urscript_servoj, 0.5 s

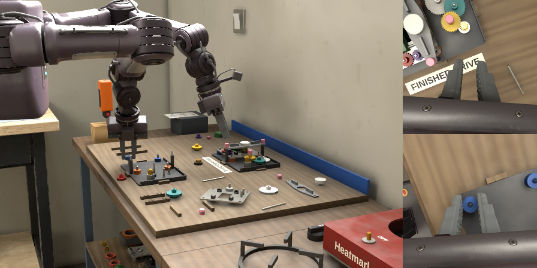R joints 92 2 -108 102 -53 -6 -77, 348 149 56, 2 34 -94, 100 -8 0, 18. L joints 101 20 -108 80 -63 -2 -46, 618 56 126, 33 -10 -94, -29 -96 0, 16. Torso joints 726. Base. Camera 222 -1383 487, 21 95 -24, 98 -22 -1
servoj([1.6052, 0.0428, -1.8788, 1.7848, -0.9212, -0.1127, -1.3500]) # right
rq_move(212) # right
servoj([1.7543, 0.3435, -1.8903, 1.3955, -1.0942, -0.0325, -0.7977]) # left
rq_move(217) # left
set_torso([0.726])
set_base([0.000, 0.000, 0.0000])

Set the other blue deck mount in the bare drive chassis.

servoj([1.5829, 0.0373, -1.9003, 1.7679, -0.9017, -0.1288, -1.3681]) # right
rq_move(255) # right
set_base([0.000, 0.000, -0.0004])
